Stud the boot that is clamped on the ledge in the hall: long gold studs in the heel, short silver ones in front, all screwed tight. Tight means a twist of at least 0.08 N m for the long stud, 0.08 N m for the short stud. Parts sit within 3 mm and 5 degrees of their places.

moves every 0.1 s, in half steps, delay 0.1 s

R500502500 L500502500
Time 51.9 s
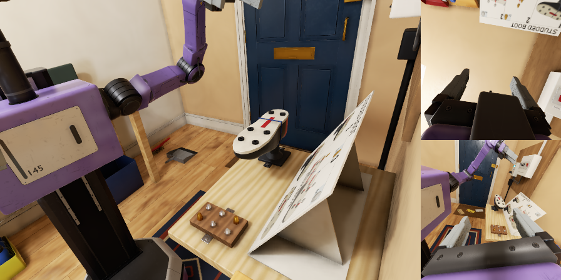C530 R411541326566516573572459444094e292546288 L516502396549533419583513555094e471554485

R500496500 L500496500
R500482500e500480500 L500482500e502476498
R500464500e500462500 L500464500e502460498
R500454500e500450500 L498454500e502448498
R498456500e500450500 L498456500e502450498
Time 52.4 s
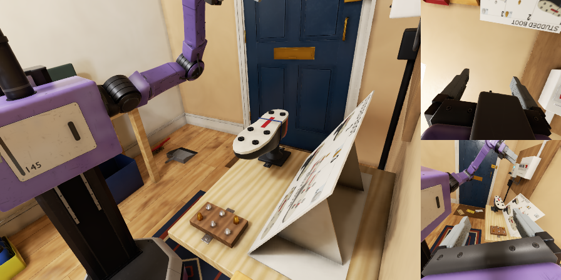C530 R411535326566515573572459444094e292541288 L517496396549533419583513555094e471548484

R500466500e500458500 L500466500e500458500
hold
hold
hold
hold
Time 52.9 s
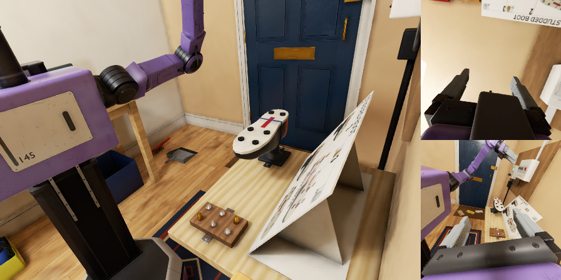C530 R411531326566516573572459444094e292536288 L517492396549533419583513555094e471544485

hold
L493522491510502495460
L488548479521504490460
L481588463543508482460
L476616452560514475472
L471632446576522472500
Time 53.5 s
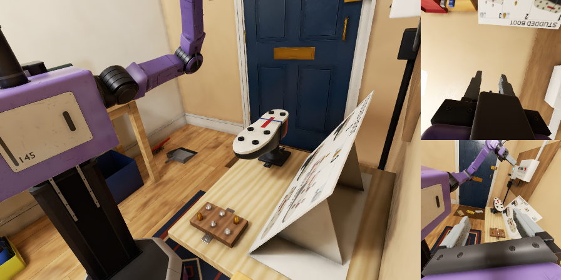C530 R411531326566516573572459444094e292536288 L514502392549543424585498553026e471544484

L471634446584528471500
L472632450586536473500
L474630452584542475500
L474630452581550479500
L474630452577554482500
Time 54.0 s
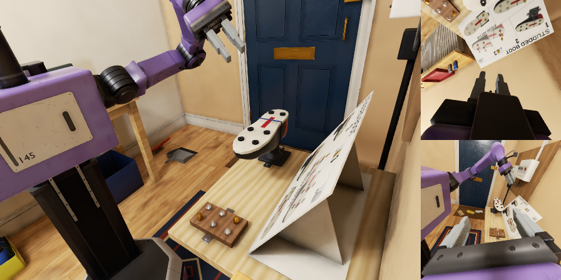C530 R411531326566516573572459444094e292536288 L508532380545574451588455513026e477536476

L476630450569560482500
L476630448561566483500
L479632446547568484500
L481632445535568487500
L482636449532568499500e522510452
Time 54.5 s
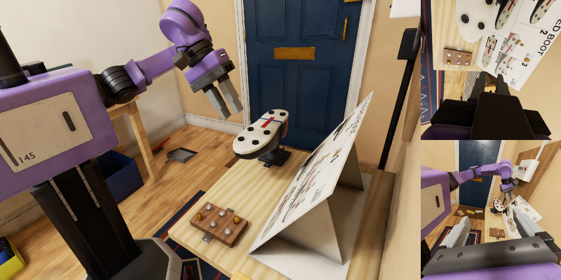C530 R411531326566516573572459444094e292536288 L503561368537588472572453448026e482531465

L482638453537564513500
L485640459544558526500
L487640465545550534500
L492632475539534535500
L497618484529516532500
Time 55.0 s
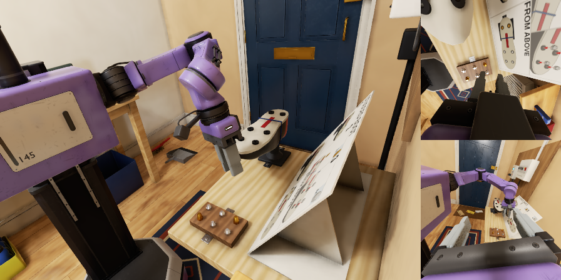C530 R411531326566516573572459444094e292536288 L500593358512599490543485411026e488532445

L499590492518504521500
L500562498
L500532500
L500514500
hold
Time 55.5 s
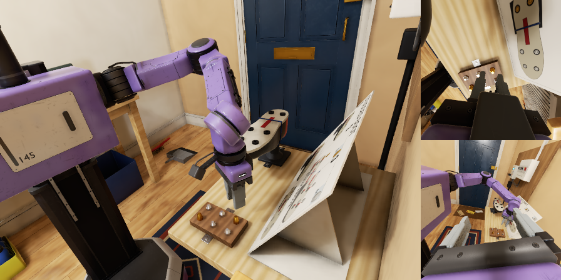C530 R411531326566516573572459444094e292536288 L500609357500600500540500408026e489536438

hold
hold
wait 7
L500504500
hold
hold
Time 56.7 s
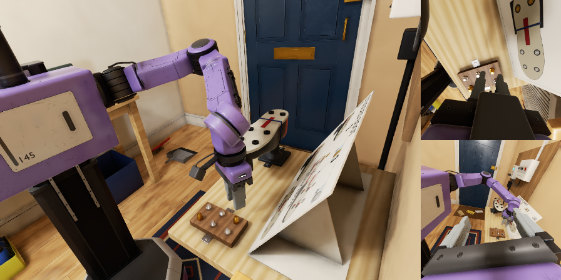C530 R411531326566516573572459444094e292536288 L500609357500600500540500408026e489536438

hold
L493534491
L489564485500502500500
L491572487
L497556492
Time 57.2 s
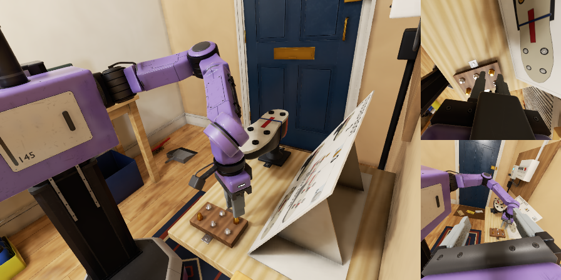C530 R411531326566516573572459444094e292536288 L499617355500600500539500408026e490539434

L500538498
L500526500e502518498
L498518502e500510504
L500512500e500506504
L500508500
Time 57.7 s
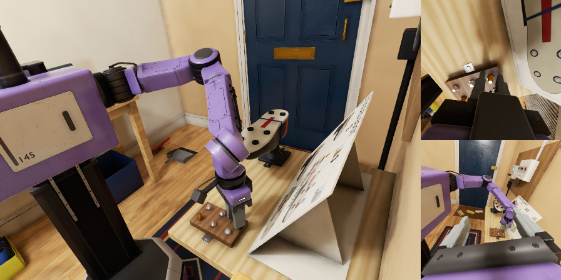C530 R411531326566516573572459444094e292536288 L499623354500600500539500408026e490542433

hold
hold
L500502500500500500484
hold
hold
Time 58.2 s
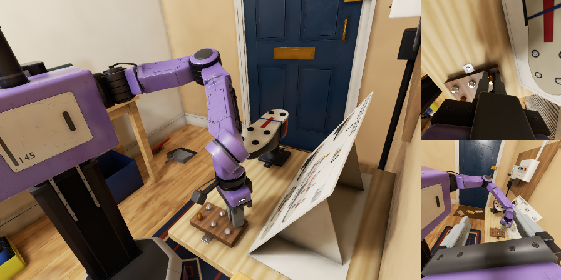C530 R411531326566516573572459444094e292536288 L499624354500600500539500408014e490543433

hold
L500502500500500500496
L500502500500500500504
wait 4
L500478500
L500452500498494498500
L502416498489468493500
L504396498479436486500
L508390497466410481500
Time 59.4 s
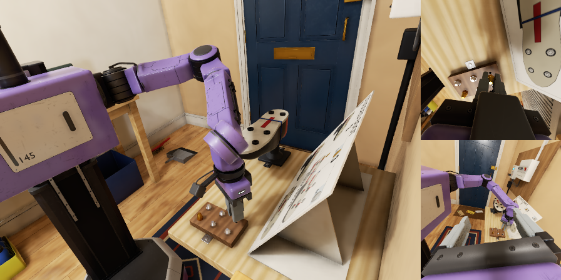C530 R411531326566515573572459444094e292536288 L499613354503600496549495413014e490538439

L512398497456398482500
L516408503451394486500
L519414508447392492500
L524420518446392500500
L528428528447392508500
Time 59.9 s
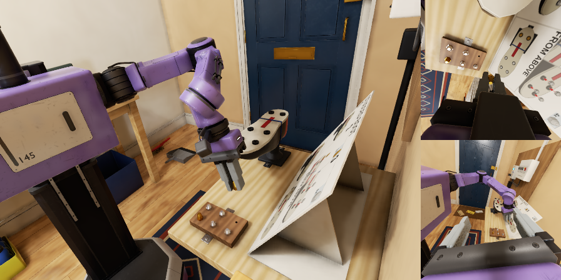C530 R411531326566515573572459444094e292536288 L502591355527593474593467482014e487536454

L531438540451392518500
L534450547458390526500e488514543
L537460555460390531500
L541470559461390533500
L541480561460390531500
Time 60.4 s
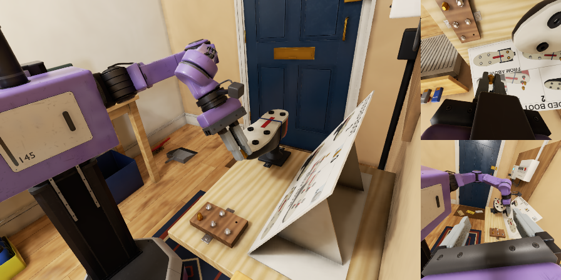C530 R411531326566515573572459444094e292536288 L509577365538587470573491568014e483539466

L541486563460388529500
L541492563458388528500
L541498563458390526500
L543502563458390526500
L541504565456390524500
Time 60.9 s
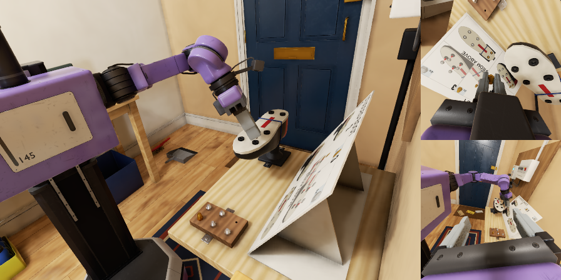C530 R411531326566515573572459444094e292536288 L519574379543587476494529595014e479542474

L543504565454390522500
L542504567453390520500
L544504567453390520500
L544504567453390520500
L544504569458390524500
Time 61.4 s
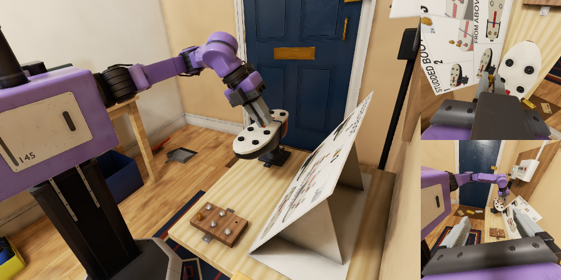C530 R411531326566516573572459444094e292536288 L528575394546587483423549540014e474546481

L542504571460390529500
L540506573467390537500
L538508573473390542500
L538508575480392548500
L539506577486394549500
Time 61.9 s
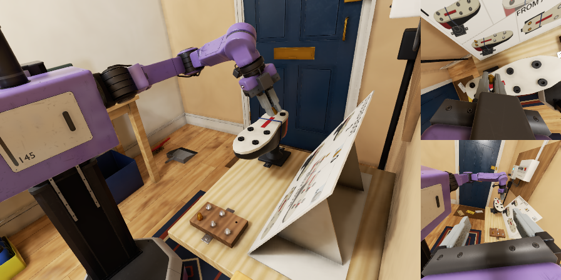C530 R411531326566516573572459444094e292536288 L537576411532594494416525452014e474545481

L537506577492400547500
L536504573497410540500
L531504560500432530500
L524502544499456518500
L512502525501478508500
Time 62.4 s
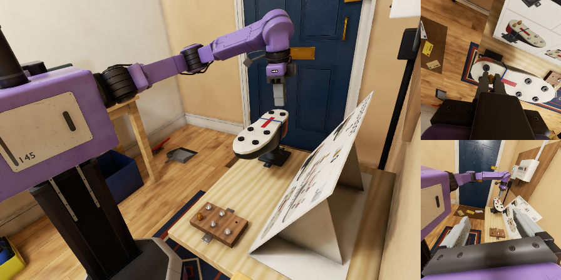C530 R411531326566516573572459444094e292536288 L545576427502600500463500407014e478542475

R498502500
hold
hold
hold
hold
hold
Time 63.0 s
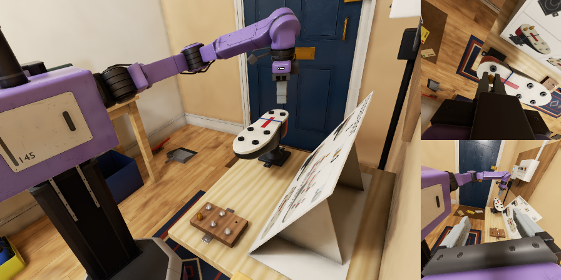C530 R411531326566516573572459444094e291536288 L546576429500600500469500405014e478542475

L502510496
L501518492
L501526490
L499530492
L501532494
L500530496
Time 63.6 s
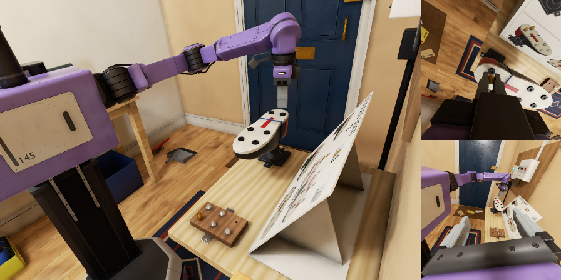C530 R411531326566516573572459444094e291536288 L547581428500600500469500405014e479543474

L500524498
L500516500
L500510500
L500508500500504500500
L500504500500526500500
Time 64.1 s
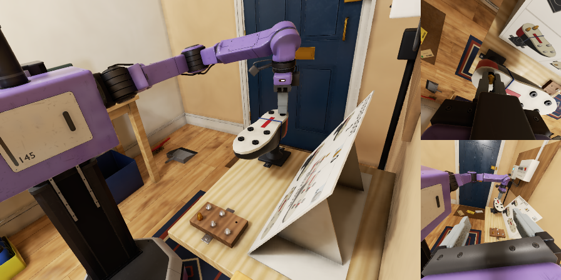C530 R411531326566516573572459444094e292536288 L547585428500600500469500405014e478543475

L500504500500556500500
L500504500500590500500
L500504500500614500500
L500504500500626500500
L500504500500630500500
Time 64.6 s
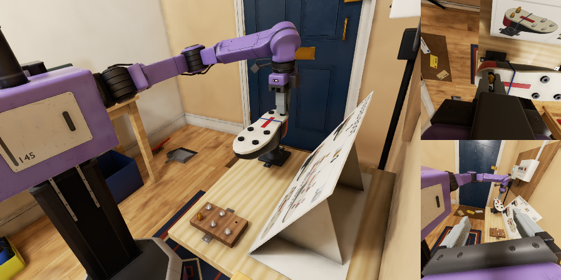C530 R411531326566516573572459444094e291536288 L547585428500600500421500439014e478543475

L500504500500632500500
L500504500500632500500
L500504500500632500500
L500504500500632500500
L502504500500632500500e504504500
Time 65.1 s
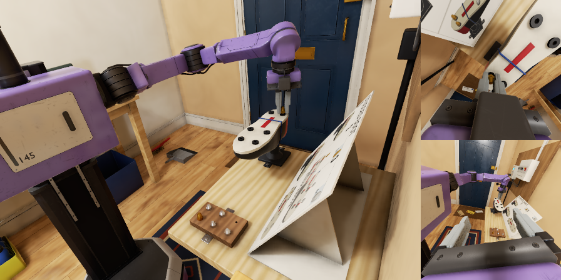C530 R411531326566516573572459444094e291536288 L547585428500600500407500537014e478543475

L502504500500632500500
L502504500500632500500
L502504500500632500500
L502504500500634500500
L502504500500634500500
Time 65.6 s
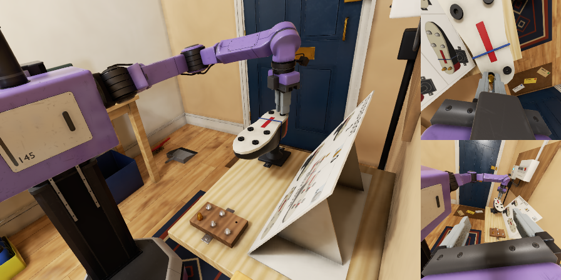C530 R411531326566515573572459444094e291536288 L547585428500600500485500599014e478543475

L502504500500632500500
L502504500500632500500
L502504500500632500500
L502504500500632500500
L502504500500632500500
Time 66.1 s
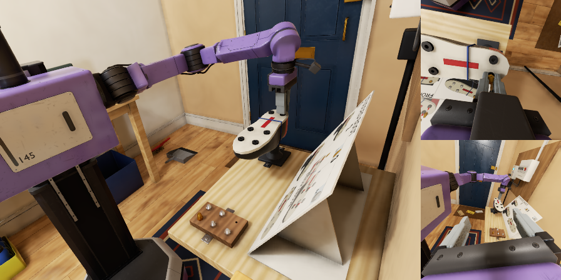C530 R411531326566515573572459444094e291536288 L547585428500600500578500563014e478542475

L502504498500632500500
L502504498500632500500
L502504498500632500500
L502504500500634500500
L502504500500632500500
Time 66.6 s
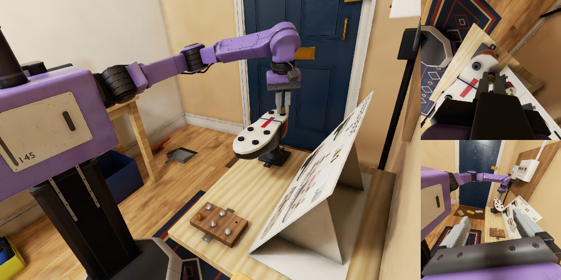C530 R411531326566516573572459444094e292536288 L547585428500600500593500464014e478542475

L502504500500620500500
L500504500500600500500
L500504498500564500500
L500504498500530500500
hold
